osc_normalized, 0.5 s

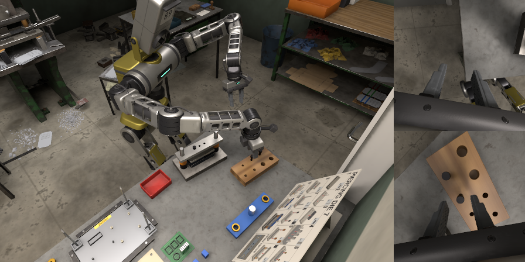R 586 -93 90, 11 13 -99, 72 -69 -1, 39. L 423 117 143, 21 -14 -97, -57 -82 -1, 43. Base. Camera 721 -782 935, -35 59 -73, 88 47 -3

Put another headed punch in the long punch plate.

[0.004, 0.003, -0.032, 0.000, 0.000, 0.000, 0.30, 0.000, 0.000, 0.000, 0.000, 0.000, 0.000, 0.22, 0.000, 0.000, 0.000]
